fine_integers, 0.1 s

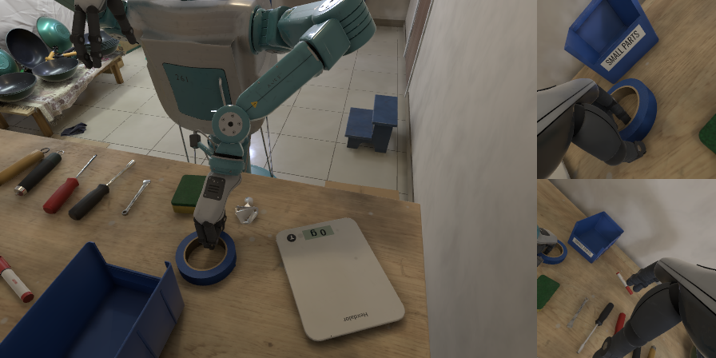R 473 11 1108, 0 0 -100, 100 0 0, 96, tips 15 -12 123, 21 106 124, 4 106 125. L 634 250 819, 0 0 -100, -100 0 0, 18, tips 15 -24 124, 15 -70 126, 6 -43 74. Camera 989 477 1336, -70 -22 -67, -28 96 -2
47270,1118,110838,-22224,-22202,-7,9600,1501,-1199,12308,2122,10561,12426,403,10631,12534,63411,25025,81887,22197,-22227,-2,1766,1527,-2388,12425,1522,-6986,12556,631,-4323,7399

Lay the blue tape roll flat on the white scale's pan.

47273,1139,110833,-22220,-22204,-10,9600,1500,-1198,12309,2123,10560,12426,403,10630,12534,63415,25028,81917,22201,-22217,5,1086,1527,-2888,12425,1522,-6386,12556,625,-4336,7489
